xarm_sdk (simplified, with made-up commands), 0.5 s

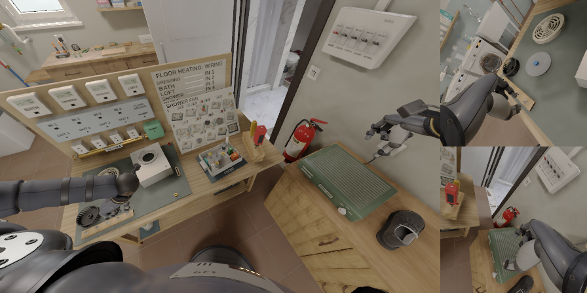R 469 -400 388, 0 0 -100, 99 -14 0, 37, tips 15 11 124, 15 82 126, 6 44 74, -10 40 66, -22 39 60. L 258 442 73, -17 -4 -98, 19 -98 0, 7, tips 15 -31 124, 15 -62 125, 6 -43 74, -10 -40 66, -22 -39 60. Base. Head 8 50. Camera 126 11 717, 64 9 -77, 14 -99 0
right.set_servo_cartesian([469.4, -400.2, 387.5, 179.8, -0.1, 81.7])
right.set_gripper_position(324)
right.move_thumb(15.1, 11.2, 124.4)
right.move_index(15.4, 82.0, 125.7)
right.move_middle(6.0, 43.5, 74.0)
right.move_ring(-9.9, 39.9, 66.0)
right.move_little(-21.7, 39.2, 59.6)
left.set_servo_cartesian([257.5, 441.8, 73.2, 179.9, 10.2, 10.9])
left.set_gripper_position(58)
left.move_thumb(14.6, -31.0, 124.4)
left.move_index(15.4, -62.0, 125.1)
left.move_middle(6.2, -43.3, 74.2)
left.move_ring(-10.1, -40.1, 66.2)
left.move_little(-21.8, -39.2, 59.9)
base.move(0.0, 0.0, 0.0)
head.move(7.9, 50.0)

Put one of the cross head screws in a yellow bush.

right.set_gripper_position(323)
right.move_thumb(15.0, 10.9, 124.4)
right.move_index(15.4, 82.7, 125.8)
right.move_middle(6.0, 43.7, 73.9)
right.move_ring(-9.9, 39.9, 66.1)
right.move_little(-21.5, 39.2, 59.2)
left.set_servo_cartesian([256.8, 444.1, 43.3, 179.9, 10.2, 10.9])
left.set_gripper_position(60)
left.move_thumb(14.8, -31.5, 124.5)
left.move_index(15.0, -62.5, 125.1)
left.move_middle(6.1, -43.2, 74.2)
left.move_ring(-10.1, -40.1, 66.3)
left.move_little(-21.5, -39.2, 60.0)
